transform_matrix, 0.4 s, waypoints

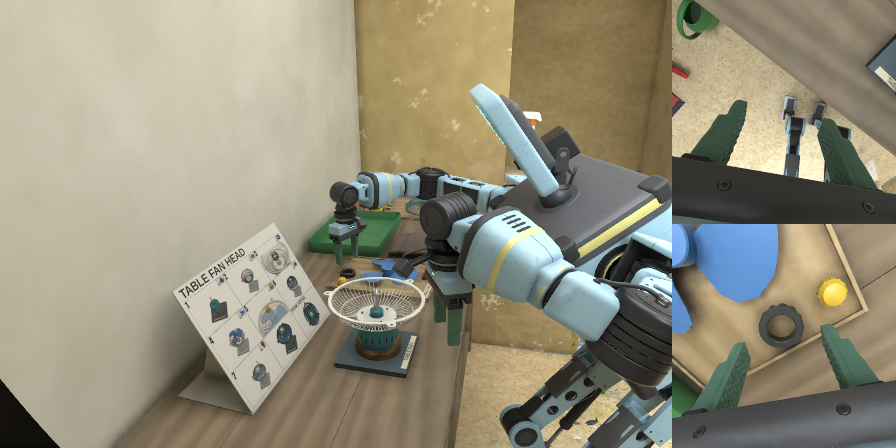R 565 -431 77, 1 1 -100, 74 68 1, 66. L 465 251 222, -1 0 -100, 0 -100 0, 66. Base. Camera 710 975 692, -8 -94 -33, -99 10 -6
right matrix: -0.675 0.737 0.006 0.565 0.737 0.675 0.005 -0.431 0.000 0.008 -1.000 0.077; gripper: 0.066
left matrix: 1.000 -0.001 -0.007 0.465 -0.001 -1.000 0.002 0.251 -0.007 -0.002 -1.000 0.222; gripper: 0.066
base: 0.000 0.000 0.000

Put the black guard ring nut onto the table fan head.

right matrix: -0.675 0.737 0.007 0.566 0.738 0.675 0.005 -0.437 -0.001 0.008 -1.000 0.026
